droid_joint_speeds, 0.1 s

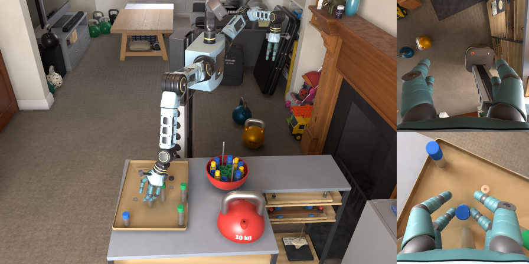R joints 24 109 -108 84 -90 25 35, -23 -724 72, -35 -32 -88, -68 73 0, 38, tips 19 -27 131, 19 27 131, -19 20 131, -19 -19 132. L joints 151 67 -125 119 120 -99 138, 366 271 427, 0 0 -100, 0 -100 0, 112, tips 19 66 131, 19 -66 131, -19 -66 131, -19 66 131. Torso joints 691. Base. Camera 504 -1710 1158, -24 80 -56, 96 30 2

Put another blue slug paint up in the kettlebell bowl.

[0.11, 0.45, 0.13, 0.31, 0.04, 0.23, -0.24, 0.66, 0.000, 0.000, 0.000, 0.000, 0.000, 0.000, 0.000, 0.000, 0.000, 0.000, 0.000, 0.000, -0.01, 0.01, -0.01, 0.01, -0.02, 0.01, 0.00, 0.00, 0.000, 0.000, 0.000, 0.000, 0.000, 0.000, 0.000, 0.000, 0.000, 0.000, 0.000, 0.000, 0.007, 0.000, 0.000, 0.00]
